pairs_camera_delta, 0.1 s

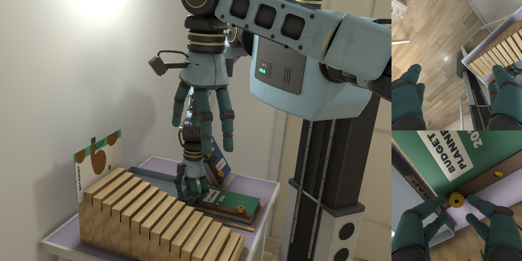R -17 207 1215, -6 94 33, 60 30 -74, 33, tips 19 -24 131, 19 25 131, -19 24 131, -19 -24 131. L 8 1 658, -6 94 33, -40 -33 86, 112, tips 19 66 131, 19 -66 131, -19 -66 131, -19 66 131. Base. Camera 663, 6 -94 -33

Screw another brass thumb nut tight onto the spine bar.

R: position x=+9 y=+2 z=-6 rotation rx=+2.1 ry=-33.9 rz=-12.1 grip=+1 thumb thumb_x=+0 thumb_y=-1 thumb_z=+0 index index_x=+0 index_y=+1 index_z=+0 middle middle_x=+0 middle_y=+0 middle_z=+0 ring ring_x=+0 ring_y=+0 ring_z=+0 | L: position x=+0 y=+0 z=+0 | base forward=+0 left=+0 turn_left=+0.0
